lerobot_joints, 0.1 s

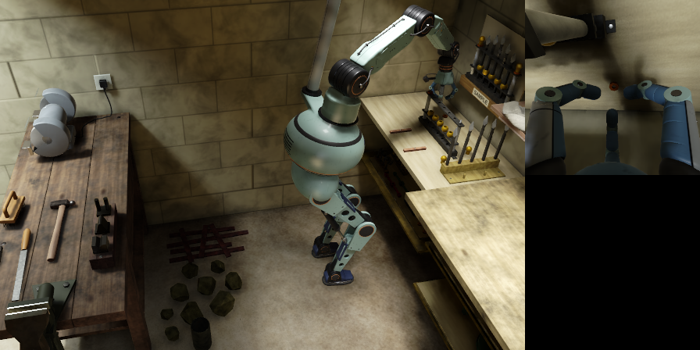R joints -25 52 70 -14 51 -21, 551 237 793, 5 -11 -99, 59 81 -6, 36, tips 0 -26 133, 23 12 133, -23 12 132. Torso joints 242. Base. Camera -709 -1612 1963, 16 77 -62, 98 -20 0
{"j1.pos": -24.9, "j2.pos": 51.6, "j3.pos": 70.5, "j4.pos": -14.1, "j5.pos": 50.5, "j6.pos": -20.5, "grip.pos": 25, "thumb_x.pos": 0.0, "thumb_y.pos": -26.4, "thumb_z.pos": 133.0, "index_x.pos": 22.7, "index_y.pos": 12.4, "index_z.pos": 132.7, "middle_x.pos": -22.5, "middle_y.pos": 12.4, "middle_z.pos": 132.3, "t1.pos": 242.0, "forward.pos": 0.0, "left.pos": 0.0, "turn_left.pos": 0.0}

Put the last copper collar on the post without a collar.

{"j1.pos": -23.5, "j2.pos": 53.9, "j3.pos": 71.0, "j4.pos": -15.2, "j5.pos": 43.0, "j6.pos": -14.5, "grip.pos": 25, "thumb_x.pos": 0.0, "thumb_y.pos": -26.3, "thumb_z.pos": 133.0, "index_x.pos": 22.9, "index_y.pos": 12.0, "index_z.pos": 132.0, "middle_x.pos": -22.9, "middle_y.pos": 12.2, "middle_z.pos": 131.7, "t1.pos": 242.1, "forward.pos": 0.0, "left.pos": 0.0, "turn_left.pos": 0.0}
